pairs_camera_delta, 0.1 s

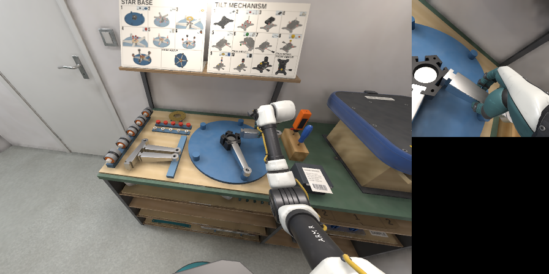R 266 -22 736, -3 73 68, 9 -67 73, 25, tips 15 26 124, 23 67 125, 6 66 125, -10 43 55, -22 42 51. Base. Head -13 35. Camera 608, 2 -74 -67

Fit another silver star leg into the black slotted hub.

position x=-6 y=+5 z=+3 rotation rx=-0.1 ry=-0.3 rz=+1.1 grip=-15 thumb thumb_x=+3 thumb_y=+30 thumb_z=-11 index index_x=-1 index_y=-15 index_z=-4 middle middle_x=-1 middle_y=-14 middle_z=-6 ring ring_x=+0 ring_y=-1 ring_z=+0 little little_x=+0 little_y=+0 little_z=+0 | base forward=+0 left=+0 turn_left=+0.0
